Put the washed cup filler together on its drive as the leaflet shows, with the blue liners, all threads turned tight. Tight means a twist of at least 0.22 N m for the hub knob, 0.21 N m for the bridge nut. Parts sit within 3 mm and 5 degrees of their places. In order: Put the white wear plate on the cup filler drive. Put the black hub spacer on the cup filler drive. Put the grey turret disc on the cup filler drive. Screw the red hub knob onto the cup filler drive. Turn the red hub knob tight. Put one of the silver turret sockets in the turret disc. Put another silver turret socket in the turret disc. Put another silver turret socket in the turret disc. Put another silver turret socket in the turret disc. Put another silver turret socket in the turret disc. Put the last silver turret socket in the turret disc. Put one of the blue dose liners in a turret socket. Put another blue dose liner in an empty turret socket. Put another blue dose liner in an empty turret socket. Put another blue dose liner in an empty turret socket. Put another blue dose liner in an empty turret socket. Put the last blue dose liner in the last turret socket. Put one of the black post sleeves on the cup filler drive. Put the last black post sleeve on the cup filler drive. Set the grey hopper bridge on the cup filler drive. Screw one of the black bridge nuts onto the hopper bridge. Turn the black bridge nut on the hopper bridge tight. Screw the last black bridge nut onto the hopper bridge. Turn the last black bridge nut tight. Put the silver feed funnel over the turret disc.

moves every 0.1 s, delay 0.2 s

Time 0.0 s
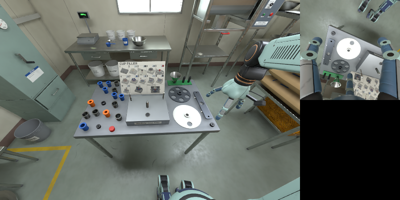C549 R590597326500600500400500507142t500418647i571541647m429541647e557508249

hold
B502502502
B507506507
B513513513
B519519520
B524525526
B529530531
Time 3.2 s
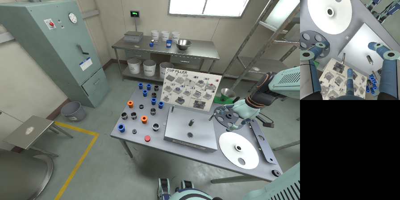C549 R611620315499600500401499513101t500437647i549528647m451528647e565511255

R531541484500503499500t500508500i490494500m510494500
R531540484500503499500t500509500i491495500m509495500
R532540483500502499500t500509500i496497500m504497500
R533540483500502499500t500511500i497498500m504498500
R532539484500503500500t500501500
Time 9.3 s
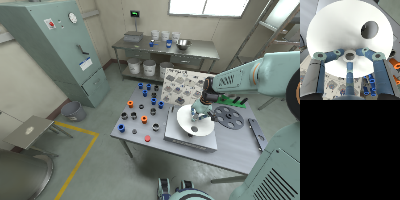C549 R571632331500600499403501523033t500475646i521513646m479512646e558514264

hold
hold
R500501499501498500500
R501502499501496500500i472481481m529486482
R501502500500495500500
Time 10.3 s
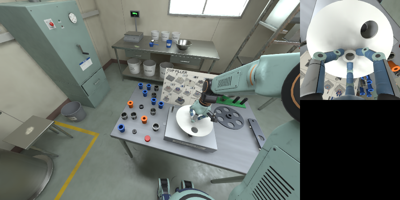C549 R571635331500600500401500516033t500475646i522512646m479512646e558515266

R500511500
R500514500
R500516500
R500516500
R500516500
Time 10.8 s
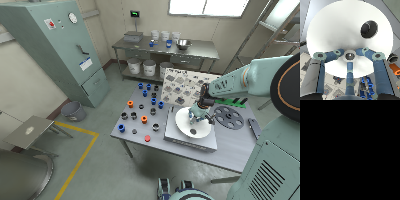C549 R571641331500600500401500516033t500475646i522512646m479512646e559517269

R500515500
R500515500
R500514500
R500511500
R500508500
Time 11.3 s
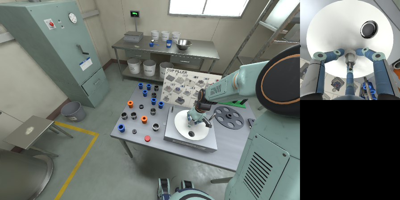C549 R571650331500600500401500516033t500475646i522512646m479512646e560520275

R500504500
hold
hold
R499503500501501500500i473482483m529485482
R499503499502502499500
R499502499502502499500
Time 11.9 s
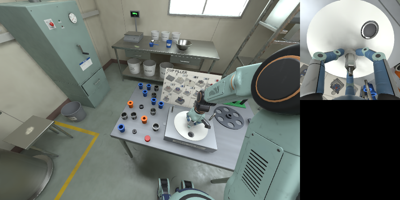C548 R571653332500600500401500516033t500475646i521512645m479512646e560522278

hold
R500502500501501500500
hold
R500503500
hold
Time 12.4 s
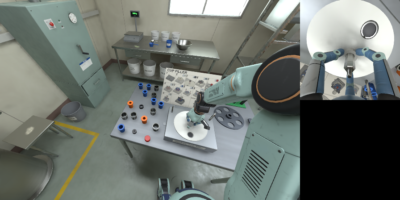C549 R570653331500600502402500518033t500475646i522512645m479512646e560521277

hold
Rt500512495i485490493m515492493
R500502500t500499500i499500500m501500500
Rt500498500i502501500m498501500
R500500500t500496500i503502500m497502500
R500496500t500490500i509505501m491506500
R500490500t500489500i511506501m490506500
R500480500t500493501i507504501m493504501
R498470500
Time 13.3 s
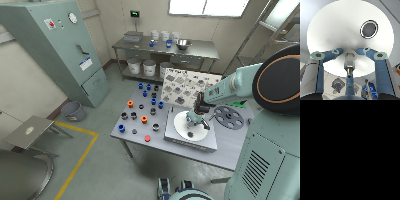C549 R570652331500600502402500519043t500469646i526515646m475514646e560521276

R491461502
R482458504499500500500
R469470508
R457485511
R452500513
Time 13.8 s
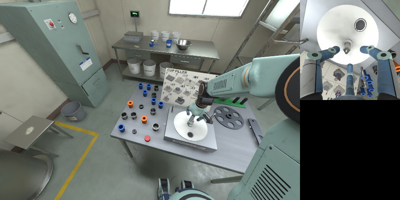C548 R566636332501600502402500519059t500462647i533519647m468519647e557515266

R451511514
R452516515
R453517517
R454517520500500501500
R455517522
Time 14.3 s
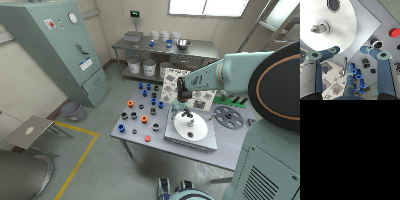C549 R539636340501600501402501519059t500462647i533519647m468519647e548519274

R457517525
R459516528
R461516531500500501500
R462516533
R463516535
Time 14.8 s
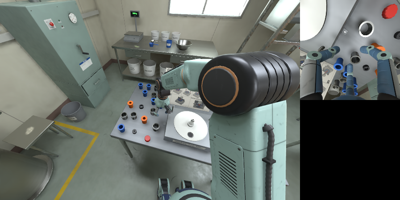C549 R517645352501600501402501519059t500462647i533519647m468519647e539528285

R464516535
R464517534
R463519533
R465521530
R468522526
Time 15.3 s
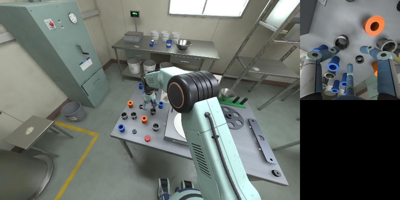C549 R497653370501600500402501519059t500462647i533519647m468519647e527548300

R477519519
R485515512500500501500
R492508506
hold
hold
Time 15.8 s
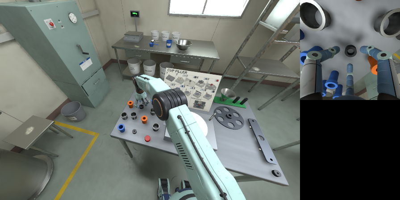C549 R483663382500600499402501519059t500462647i533519647m468519647e518572307

hold
hold
hold
R500505501
R500511502
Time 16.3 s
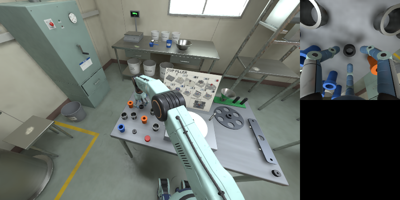C549 R482664382500600500402500519059t500462647i533519647m468519647e517573308

R501515503
R501515502
R500513501
R500509501
R500506500
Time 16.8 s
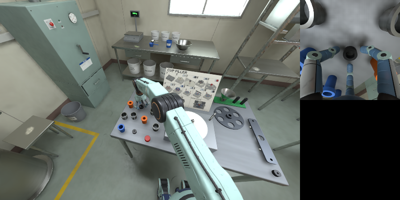C549 R482671383500600500402500519059t500462647i533519647m468519647e517578309

hold
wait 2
R500500500
Rt500512500i490494500m511494500
hold
Rt500513500i489494500m511494500
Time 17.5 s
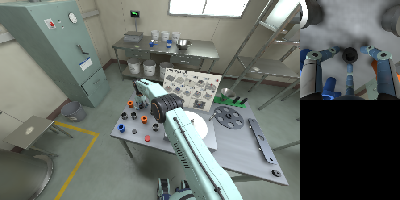C549 R482672383500600500402500519059t500462647i533519647m468518647e517579309

Rt500504499i496498499m505497498
Rt500511495i486492494m514492493
Rt500520490i475486486m525486485
Rt500525487i469482480m530483480
Rm530483481
